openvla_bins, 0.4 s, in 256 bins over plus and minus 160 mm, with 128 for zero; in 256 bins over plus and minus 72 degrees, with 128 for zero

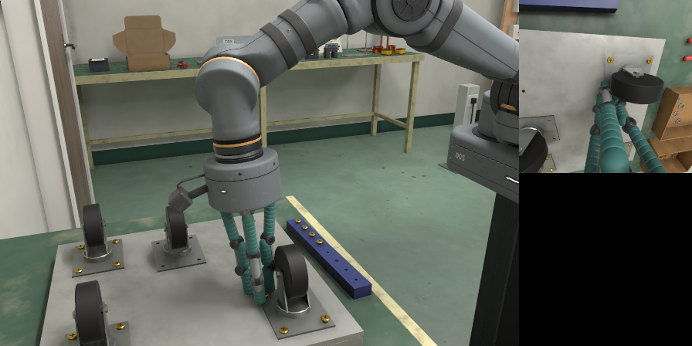R -1 165 658, 13 94 30, 88 3 -47, 20. Base. Camera 1215, -2 -93 -36

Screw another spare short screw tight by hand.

127 128 124 127 80 110 39 128 128 128
